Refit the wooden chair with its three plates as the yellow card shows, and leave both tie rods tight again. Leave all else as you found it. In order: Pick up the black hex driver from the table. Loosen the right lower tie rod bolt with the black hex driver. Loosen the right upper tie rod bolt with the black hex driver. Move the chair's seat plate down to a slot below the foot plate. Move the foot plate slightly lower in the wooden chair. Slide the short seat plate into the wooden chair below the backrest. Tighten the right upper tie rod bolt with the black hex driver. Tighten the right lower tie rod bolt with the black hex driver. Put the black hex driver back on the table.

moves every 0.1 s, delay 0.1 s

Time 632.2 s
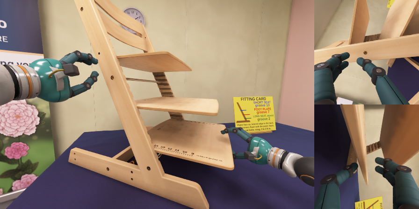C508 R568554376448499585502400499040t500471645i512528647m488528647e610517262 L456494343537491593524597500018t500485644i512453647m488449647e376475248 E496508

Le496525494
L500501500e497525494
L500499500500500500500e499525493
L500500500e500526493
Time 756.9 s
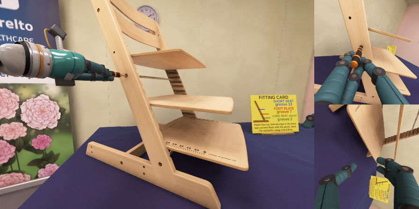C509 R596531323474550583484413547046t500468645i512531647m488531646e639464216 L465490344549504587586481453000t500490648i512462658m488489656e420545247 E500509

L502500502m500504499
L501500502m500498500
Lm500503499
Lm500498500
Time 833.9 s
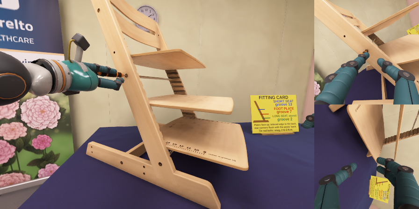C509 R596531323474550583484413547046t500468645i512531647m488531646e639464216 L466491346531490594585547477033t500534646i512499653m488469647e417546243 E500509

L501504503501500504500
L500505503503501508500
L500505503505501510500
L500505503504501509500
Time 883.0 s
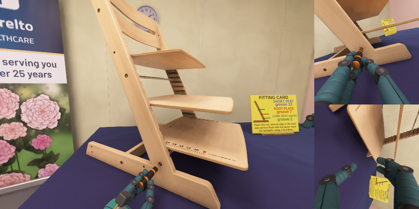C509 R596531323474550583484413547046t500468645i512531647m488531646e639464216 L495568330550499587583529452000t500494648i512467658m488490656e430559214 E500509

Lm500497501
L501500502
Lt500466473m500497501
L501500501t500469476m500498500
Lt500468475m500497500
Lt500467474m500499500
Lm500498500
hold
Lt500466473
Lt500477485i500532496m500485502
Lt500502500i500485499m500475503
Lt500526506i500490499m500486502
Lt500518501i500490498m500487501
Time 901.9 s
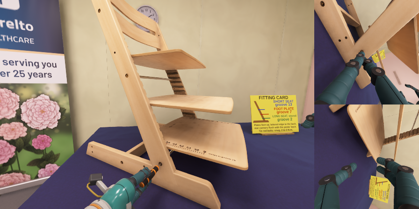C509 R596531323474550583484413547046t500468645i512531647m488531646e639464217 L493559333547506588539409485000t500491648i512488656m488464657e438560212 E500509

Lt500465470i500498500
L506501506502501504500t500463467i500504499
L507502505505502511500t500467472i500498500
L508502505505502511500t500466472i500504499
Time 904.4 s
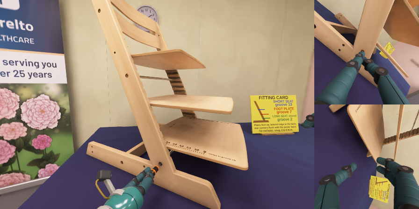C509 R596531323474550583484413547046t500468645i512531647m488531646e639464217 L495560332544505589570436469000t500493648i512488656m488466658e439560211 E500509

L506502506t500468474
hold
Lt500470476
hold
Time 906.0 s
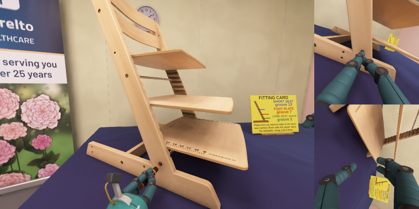C509 R596531323474550583484413547046t500468645i512531647m488531646e639464217 L496562331543503590586467460000t500492647i512488657m488466658e440560211 E500509

Lt500470476
hold
L505502507502502506500t500468475
L505504507506502513500t500468474
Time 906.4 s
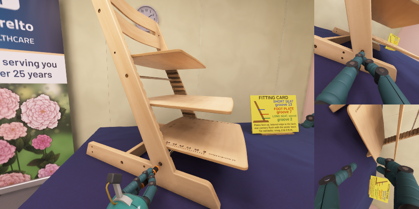C509 R596531323474550583484413547046t500468645i512531647m488531646e639464217 L496562331543503590586469460000t500493647i512488657m488466658e439561211 E500509

L505504507506502513500t500470477
Lt500468474
Lt500469475
L504502507501501503500t500470476
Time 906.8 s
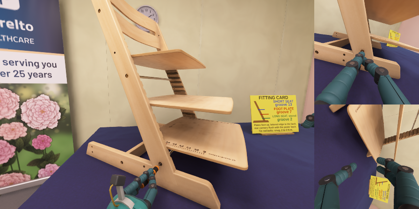C509 R596531323474550583484413547046t500468645i512531647m488531646e639464217 L497563331543502590589481458000t500492647i512488657m488466658e439560211 E500509

hold
Lt500468475
L504503507502502506500t500470476
L504504507506502513500
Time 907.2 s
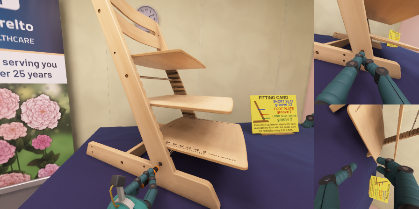C509 R596531323474550583484413547046t500468645i512531647m488531646e639464217 L497563331543502590589482458000t500492647i512488657m488466658e439561211 E500509

L504504507506501513500t500468475
L504503507503501508500t500467474
Lt500470476
Lt500468474
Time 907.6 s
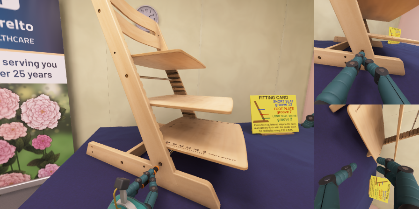C509 R596531323474550583484413547046t500468645i512531647m488531646e639464217 L497564331543501590590495457000t500493647i512488657m488466658e440561211 E500509

Lt500469475
L504503507503501507500t500470476
L505504507506502514500t500469476
L505504507506502514500t500468474
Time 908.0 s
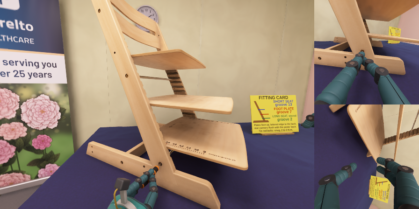C509 R596531323474550583484413547046t500468645i512531647m488531646e639464217 L497564331543501590590498457000t500493647i512488657m488466658e440561211 E500509

Lt500470476
Li500501500
Lt500468474
Lt500471477
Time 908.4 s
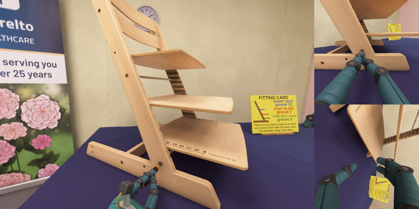C509 R596531323474550583484413547046t500468645i512531647m488531646e639464217 L497564331543500590590509457000t500493647i512488657m488466658e440560211 E500509

L504503507503501507500t500469476
L504504507507501514500t500468474i500501500
L504504507506502514500t500470476
Li500501500
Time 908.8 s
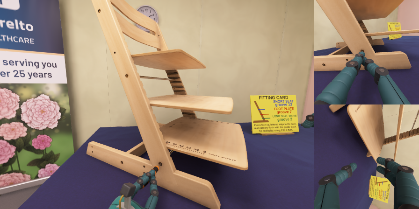C509 R596531323474550583484413547046t500468645i512531647m488531646e639464217 L497565331543500590589517458000t500493647i512488657m488466658e440561210 E500509

L504502507501501505500t500469475i500501500
Lt500470476
Lt500469475i500501500
L503503508503502507500t500471477i500501500
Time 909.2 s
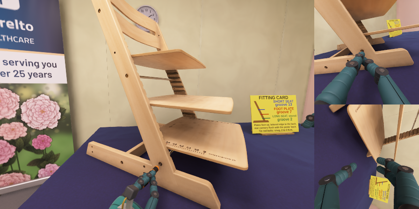C509 R596531323474550583484413547046t500468645i512531647m488531646e639464217 L497565331542500591588523459000t500492647i512488657m488466658e440561210 E500509

L503504508507502514500t500468475i500501500
L503504508507502514500t500468474i500501500
L504503508503501509500t500470477i500501500
L504502508501501505500t500468475i500501500
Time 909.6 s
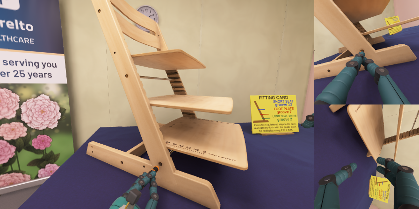C509 R596531323474550583484413547046t500468645i512531647m488531646e639464217 L497566331543499590585534460000t500492647i512488657m488466658e440561211 E500509

Lt500470476i500501500
Lt500468475i500501500
L503503508503502508500t500469475i500501500
L503504508507502515500t500470477i500501500
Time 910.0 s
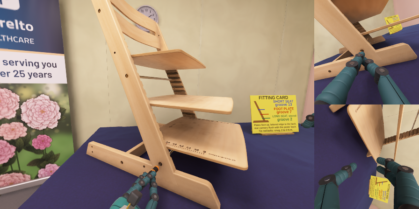C509 R596531323474550583484413547046t500468645i512531647m488531646e639464217 L497566331543499590585535461000t500493647i512488657m488466658e441561211 E500509

L503504508506501515500t500469475i500501500
L503503508503501509500t500467474i500501500
Lt500469476i500501500
Lt500468474i500501500
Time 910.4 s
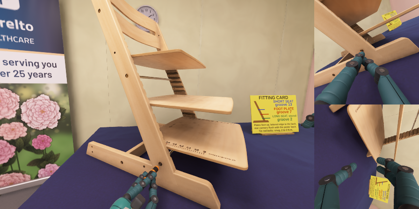C509 R596531323474550583484413547046t500468645i512531647m488531646e639464217 L497567331543498590580548463000t500493647i512488657m488466658e440561211 E500509

Lt500470476i500501500
L503503508503501508500t500469476i500501500
L502504508507501515500t500469475i500501500
L502504509507501515500t500470476i500501500
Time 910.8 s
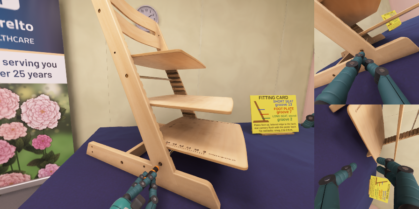C509 R596531323474550583484413547046t500468645i512531647m488531646e639464217 L497567331544498590578550463000t500493647i512488657m488466658e440560211 E500509

Lt500468474i500501500
L503501508t500468474
Lt500469476
Li500501499
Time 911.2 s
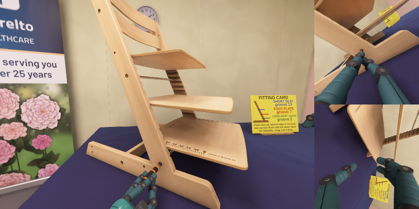C509 R596531323474550583484413547046t500468645i512531647m488531646e639464217 L497568331544498590572560466000t500493648i512488657m488466658e440560211 E500509

L504500508500501501500t500468474i500502499
L504500508499501500500t500467473i500500499
L504499507499501499500t500470476i500498500
Lt500468475
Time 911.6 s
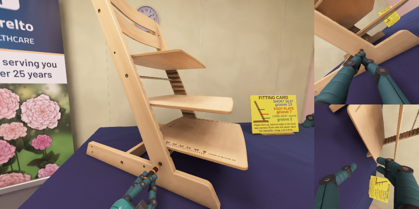C509 R596531323474550583484413547046t500468645i512531647m488531646e639464217 L497568331544498590573560466000t500493648i512490656m488466657e440560211 E500509

Lt500467474i500498501
Lt500469476i500499501
Lt500468475
L504500508499501500500t500470476i500498500
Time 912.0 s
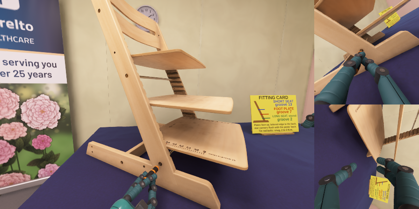C509 R596531323474550583484413547046t500468645i512531647m488531646e639464217 L497568331544498590573559466000t500493648i512488656m488466658e440560211 E500509

L504500508498501499500t500468474
L504499507499501499500t500470477i500501499
Lt500467474
Li500502500
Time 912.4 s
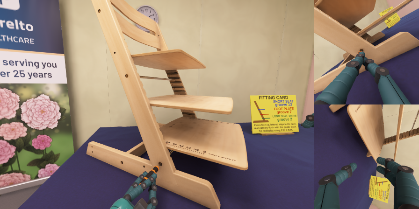C509 R596531323474550583484413547046t500468645i512531647m488531646e639464217 L497568331544498590574557465000t500494648i512488656m488466658e440560211 E500509

Lt500469476i500499500
Lt500468474i500501500
L504500507499501499500t500469476i500498500
L504499507498501498500t500468475
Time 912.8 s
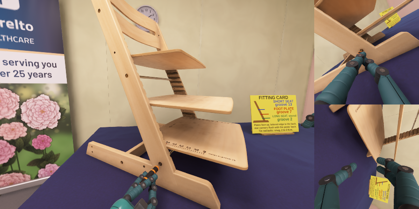C509 R596531323474550583484413547046t500468645i512531647m488531646e639464217 L497568331543498590574557466000t500493648i512491656m488466657e441560211 E500509

Lt500470477i500497500
Lt500467474
Li500495501
L504500507499501500500t500469476i500496501
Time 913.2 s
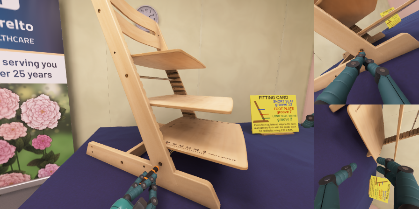C509 R596531323474550583484413547046t500468645i512531647m488531646e639464217 L497568331543498590576555465000t500494648i512489656m488466658e441560211 E500509

Lt500468475i500492501
Lt500470476i500491501
L503501508502502505500t500468474i500490501
L503502508506502511500t500469476i500490501
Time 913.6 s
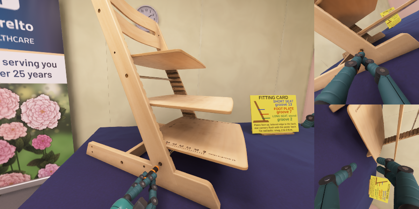C509 R596531323474550583484413547046t500468645i512531647m488531646e639464217 L497568331543498590576554465000t500493648i512488656m488466657e441560211 E500509

L503502508506501511500t500468475i500493501
Lt500470477
Lt500468475
Lt500470477i500496500
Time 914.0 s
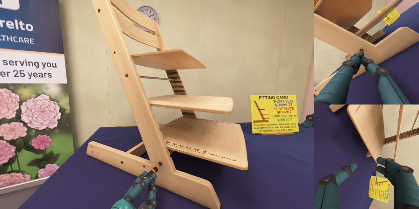C509 R596531323474550583484413547046t500468645i512531647m488531646e639464217 L496569331543497590569565469000t500493647i512486656m488466657e441560211 E500509

Lt500468475i500497500
Lt500470477
L503499506t500468475i500495500
L503498505t500469477i500495500
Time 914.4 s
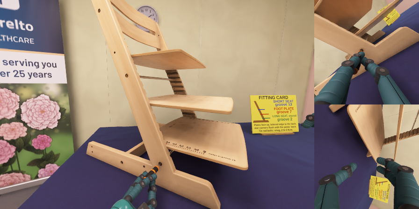C509 R596531323474550583484413547046t500468645i512531647m488531646e639464217 L496569331543498590569565469000t500493647i512487656m488466657e441560211 E500509

Lt500468475i500499500
Lt500470477i500499500
Lt500467475
Lt500467474i500499500
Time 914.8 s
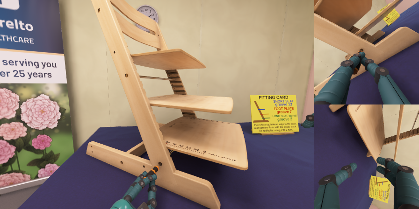C509 R596531323474550583484413547046t500468645i512531647m488531646e639464216 L496568331543498590569565468000t500493648i512489655m488466657e441560211 E500509

Lt500469476i500499500
Lt500468475i500500501
Lt500468474
Lt500470476i500502500
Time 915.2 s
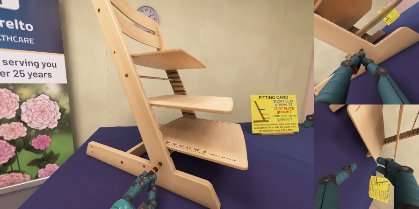C509 R596531323474550583484413547046t500468645i512531647m488531646e639464216 L496568331543498590569565468000t500493648i512489655m488466657e440560211 E500509

Lt500467474i500499501
Li500501500
Lt500470476i500502500e494499509
Lt500467474i500501499
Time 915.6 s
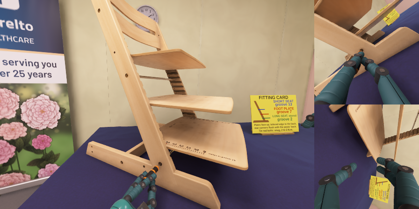C509 R596531323474550583484413547046t500468645i512531647m488531646e639464216 L496568331543498590569565468000t500493648i512486657m488466658e440560211 E500509

L503499506i500502499
Lt500469476i500502500
Li500503499
Lt500468474i500501500e494499509
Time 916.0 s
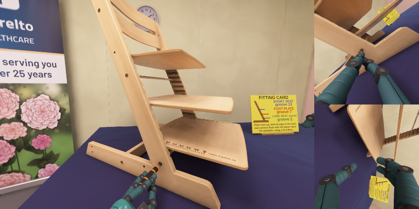C509 R596531323474550583484413547046t500468645i512531647m488531646e639464217 L496568331544498590569565468000t500493648i512487656m488466658e439560211 E500509

Lt500467474i500503499
Lt500469476i500499500
Lt500468475e494498509
L503498506t500467474i500494501
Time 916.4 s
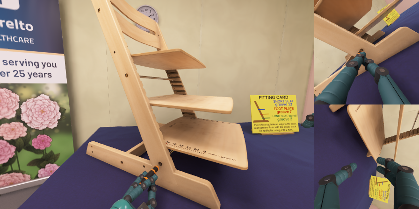C509 R596531323474550583484413547046t500468645i512531647m488531646e639463217 L496568331544498590569565468000t500493648i512491656m488466657e438560212 E500509

Lt500469476
Lt500468475i500493501e493498510
Lt500467474i500492501
Lt500469476e491498512
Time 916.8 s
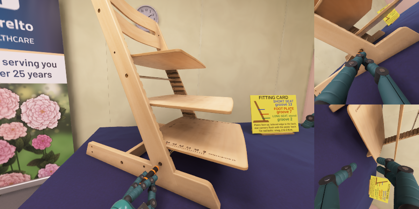C509 R596531323474550583484413547046t500468645i512531647m488531646e639464216 L496569331544498590569565468000t500493648i512491656m488466657e436560213 E500509

Lt500468475i500492501e487497514
Lt500470477e484495517
L502497507t500469476i500491501e480493521
Lt500468474e476490526
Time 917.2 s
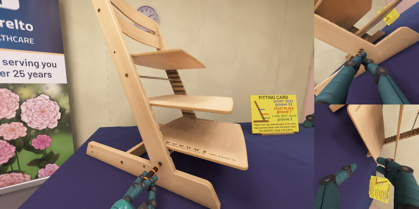C509 R596531323474550583484413547046t500468645i512531647m488531646e639464216 L497569331544498590569565468000t500493648i512492655m488466657e430559216 E500509

Lt500470476e474487531
Lt500467474e480488527
Lt500468475
Lt500470477
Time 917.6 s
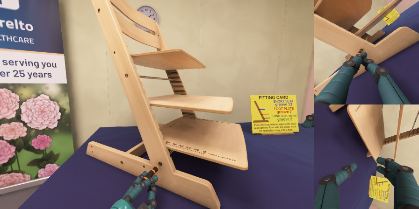C509 R596531323474550583484413547046t500468645i512531647m488531646e639464216 L497569331544498590569565468000t500493647i512493655m488466657e420555225 E500509

Lt500468475
Lt500470477
L501498507501501501500t500468475
L501500509504501506500t500470477i500490502
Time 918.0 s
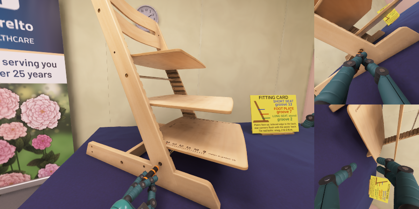C509 R596531323474550583484413547046t500468645i512531647m488531646e639464216 L497569331544498590569565468000t500493647i512493655m488466657e420555226 E500509

L500502511506501512500t500468475
L500501511505501511500t500467474i500490502
L501500510t500469476i500489502
Lt500468475
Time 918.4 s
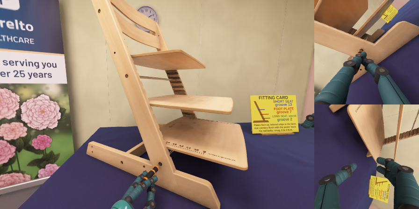C509 R596531323474550583484413547046t500468645i512531647m488531646e639464217 L496570331544497590562574472000t500493647i512492655m488466657e419554227 E500509

Lt500470477i500489502
L501500510501501502500t500468475
L501501511504501508500t500470477
L500502512507501514500t500468475
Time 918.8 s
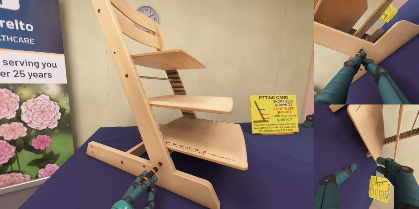C509 R596531323474550583484413547046t500468645i512531647m488531646e639464217 L496570331544497590561574473000t500493647i512491655m488466657e419554227 E500509

L500501512505501511500t500470477
Lt500468475
Lt500467474
Lt500469476
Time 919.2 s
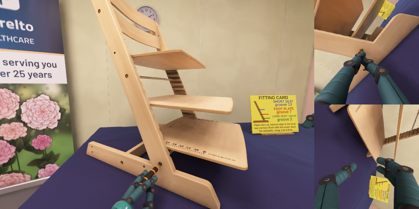C509 R596531323474550583484413547046t500468645i512531647m488531646e639464217 L496570332544496590552583478000t500493647i512490656m488466658e419554228 E500509

L501500511500501502500t500469475i500492502
L499501512503501508500t500470477
L498501513506501513500t500468475i500492501
L498501513505501511500t500470477i500493501
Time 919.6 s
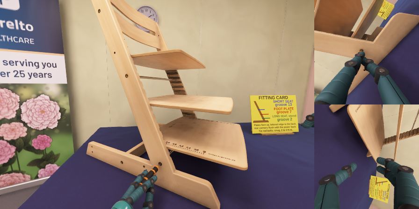C509 R596531323474550583484413547046t500468645i512531647m488531646e639464217 L496570332545496589548585480000t500492647i512487657m488466658e419554228 E500509

L499500512t500469475i500495500
Lt500471477i500497500
Lt500468475i500494501
L500499512500500503500t500468474i500494500
